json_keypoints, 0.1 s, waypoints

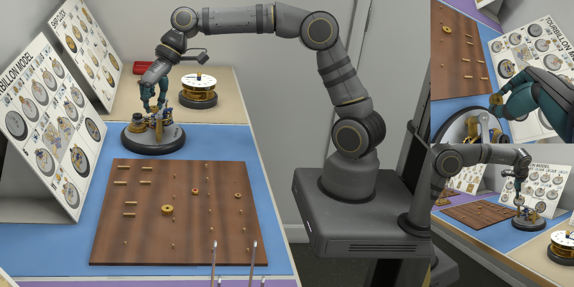R 557 -56 982, 1 0 -100, 75 66 1, 11, tips 13 22 105, 13 53 106, 6 38 53. Base. Camera 509 1034 1477, -9 -88 -47, -100 6 6
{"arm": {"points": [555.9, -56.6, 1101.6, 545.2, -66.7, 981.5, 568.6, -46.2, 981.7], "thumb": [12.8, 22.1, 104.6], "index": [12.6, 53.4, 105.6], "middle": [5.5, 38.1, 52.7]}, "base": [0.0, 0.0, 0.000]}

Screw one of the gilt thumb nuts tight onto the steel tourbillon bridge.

{"arm": {"points": [545.2, -77.6, 1092.5, 537.8, -84.9, 972.6, 552.3, -71.1, 972.5], "thumb": [13.7, 36.2, 100.8], "index": [14.5, 39.2, 100.9], "middle": [5.5, 37.6, 53.4]}, "base": [-0.6, -0.9, 0.000]}
